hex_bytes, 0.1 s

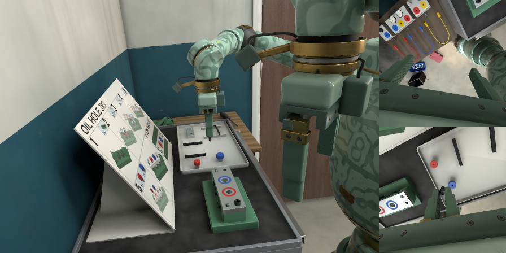R 32 310 698, 0 100 0, 8 0 100, 11. L 138 184 285, -1 100 0, 65 0 76, 110. Base. Camera 1388, -3 39 92, 100 9 0

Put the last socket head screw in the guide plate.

7DC74E7F67FD7FF718F08800800800800800800000800800800
